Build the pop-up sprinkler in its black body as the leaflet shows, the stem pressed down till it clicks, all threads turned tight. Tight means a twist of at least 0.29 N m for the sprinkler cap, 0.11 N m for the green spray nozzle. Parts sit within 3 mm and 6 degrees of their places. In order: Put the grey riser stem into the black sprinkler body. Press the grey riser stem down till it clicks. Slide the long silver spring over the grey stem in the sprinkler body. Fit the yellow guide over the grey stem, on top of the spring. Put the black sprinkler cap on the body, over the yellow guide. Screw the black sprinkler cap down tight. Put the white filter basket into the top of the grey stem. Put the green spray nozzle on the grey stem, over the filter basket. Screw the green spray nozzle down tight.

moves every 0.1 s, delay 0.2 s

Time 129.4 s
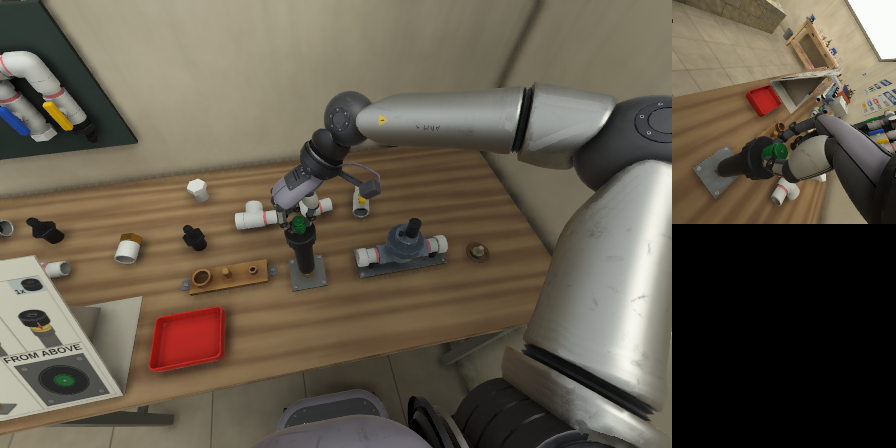C556 R483606323500600500404500471010t517523604i518554606m506537552r492536546e568544299 E491555

Rt501496500i501503500
Rt498494500i498507500m500499504r500499504
Rt497495500i497506500m500498506r500498505
Rt496497500m500499507r500498506
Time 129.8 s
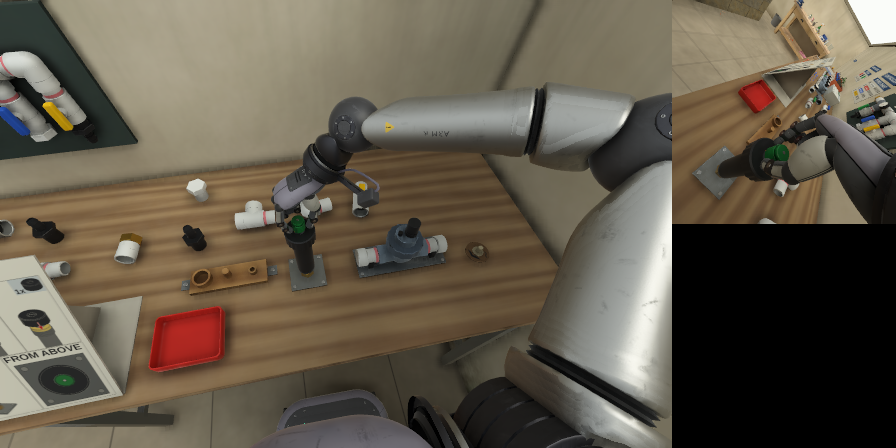C556 R483606322500600500403500476016t517519604i518558606m506537553r492536547e569543298 E491555

R499500499500497500500i496502500m500500505r500499505
R499500499500479500500m500501504r500500504
R499500500500458499500t499500500
R499500500500440500500i499500499
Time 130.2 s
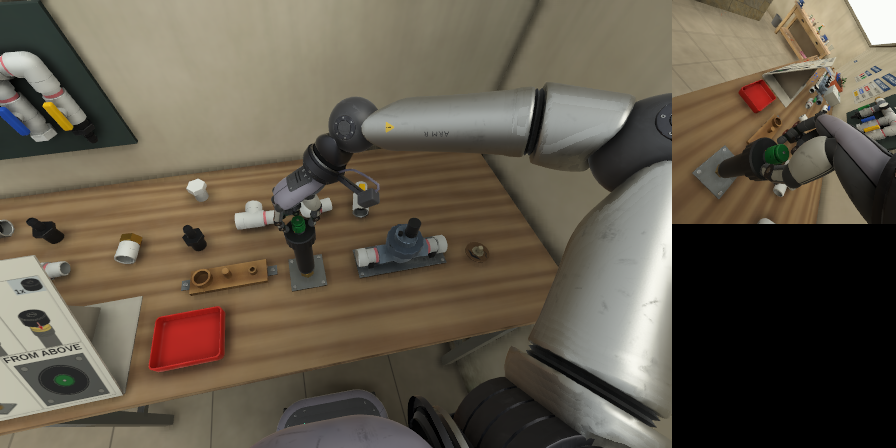C556 R483606322500600500404500471021t513516604i514563606m506536561r492534554e568544299 E491555

R498500500500431500500
R498499499499427500500
R498499498499425500500
R499499498499425500500
